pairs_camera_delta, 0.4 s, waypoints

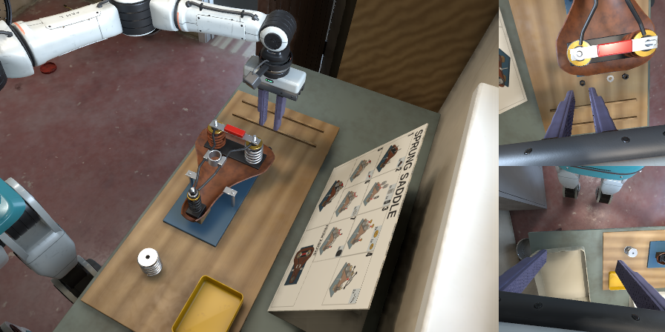R -395 143 479, -2 58 81, 61 -64 47, 128. L 51 -109 974, -1 58 81, -89 -37 25, 27. Base. Camera 870, 2 -58 -81

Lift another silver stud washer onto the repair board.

R: position x=+0 y=+0 z=+0 | L: position x=-32 y=+15 z=-68 rotation rx=+0.0 ry=-0.4 rz=+0.2 | base forward=+0 left=+0 turn_left=+0.0
